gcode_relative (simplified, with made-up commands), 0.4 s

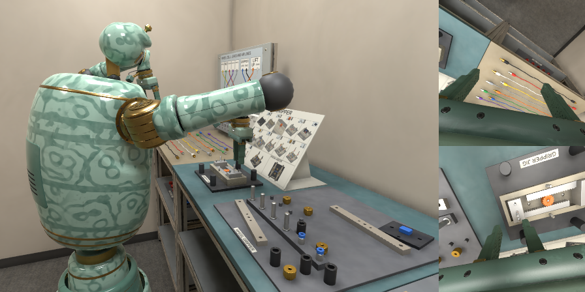R 461 -183 106, 0 1 -100, 39 92 1, 37. L 378 299 273, 21 0 -98, 0 100 0, 110. Base. Camera -214 -864 388, 63 74 -24, 76 -65 0

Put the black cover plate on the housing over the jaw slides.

T1 G91 G1 X5.3 Y-42.5 Z5.1 A2.0 B1.4 C-15.7 S36.6
